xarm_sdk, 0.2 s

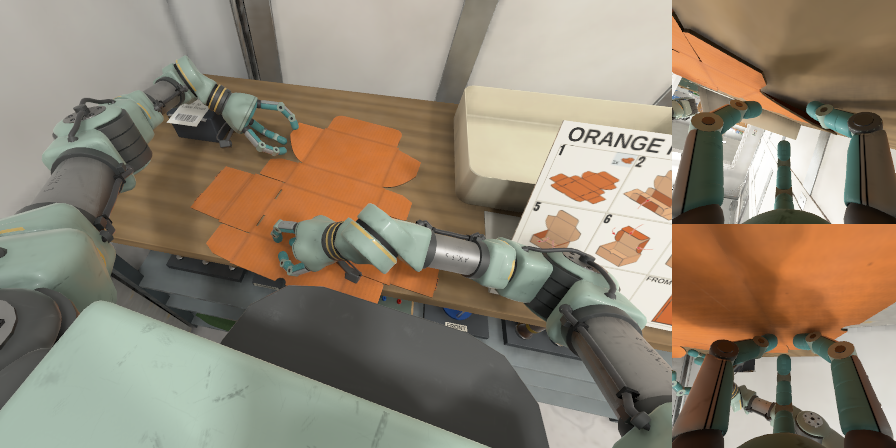R 342 209 861, 14 72 -68, -79 49 36, 22, tips 0 -17 145, 16 12 147, -17 10 147. L 611 330 878, 15 -82 -56, 48 55 -68, 59, tips 0 38 146, 32 -18 146, -32 -19 146. Base. Head 19 55. Camera 94 24 1363, 54 18 -82, 32 -95 0
right.set_servo_cartesian([341.7, 208.7, 861.5, 152.3, 39.4, -140.3])
right.set_gripper_position(131)
right.move_thumb(0.0, -17.2, 145.1)
right.move_index(16.0, 11.6, 146.6)
right.move_middle(-17.3, 9.9, 146.8)
left.set_servo_cartesian([611.0, 330.2, 878.0, -129.4, 28.6, 169.2])
left.set_gripper_position(352)
left.move_thumb(0.0, 37.7, 146.3)
left.move_index(32.1, -18.4, 146.0)
left.move_middle(-32.4, -18.7, 146.4)
base.move(0.0, 0.0, 0.0)
head.move(18.6, 55.3)

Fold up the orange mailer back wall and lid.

right.set_servo_cartesian([339.1, 208.5, 848.7, 152.4, 38.4, -140.3])
right.set_gripper_position(145)
right.move_thumb(0.0, -20.8, 146.4)
right.move_index(18.1, 10.4, 147.3)
right.move_middle(-17.4, 9.8, 146.8)
left.set_servo_cartesian([610.9, 330.7, 877.6, -129.4, 28.5, 169.2])
left.set_gripper_position(354)
left.move_thumb(0.0, 37.0, 146.5)
left.move_index(33.1, -19.3, 146.3)
left.move_middle(-33.0, -19.0, 145.9)
